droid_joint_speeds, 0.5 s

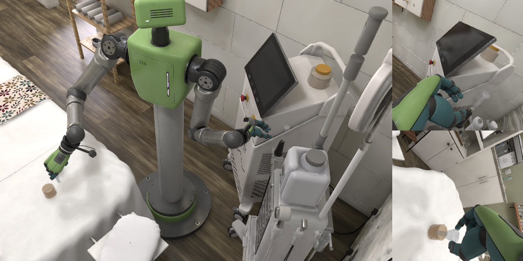R joints 21 34 -36 110 0 -86 24, 535 -276 863, 4 -46 -89, 100 8 1, 15, tips 15 26 124, 15 67 125, 6 45 63, -10 43 56, -22 42 51. L joints 0 -9 50 139 -88 -115 126, 35 504 1014, -42 77 -48, 87 49 2, 22, tips 15 -28 125, 23 -65 125, 6 -65 126, -10 -40 66, -21 -39 59. Camera 1103 603 2124, -63 -26 -74, -41 91 4

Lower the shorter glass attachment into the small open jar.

[0.08, 0.07, -0.18, -0.20, -0.23, 0.23, -0.20, 1.00, 0.000, 0.000, 0.000, 0.000, 0.000, 0.000, 0.000, 0.000, 0.000, 0.000, 0.000, 0.000, 0.000, 0.000, 0.000, 0.00, 0.00, 0.00, 0.00, 0.00, 0.00, 0.00, 0.77, 0.000, 0.000, 0.000, 0.000, 0.000, 0.000, 0.000, 0.000, 0.000, 0.000, 0.000, 0.000, 0.000, 0.000, 0.000]
